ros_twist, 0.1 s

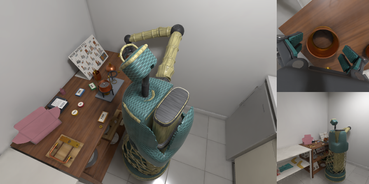R 641 -527 67, -1 0 -100, 48 88 0, 112. Base. Camera -254 440 1091, 39 -49 -78, -79 -62 -1

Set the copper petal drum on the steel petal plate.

twist: {linear: {x: -0.003, y: -0.003, z: -0.066}, angular: {x: 0.00, y: 0.00, z: 0.00}}
gripper: {position: 0.112}
cmd_vel: {linear: {x: 0.000, y: 0.000}, angular: {z: 0.00}}
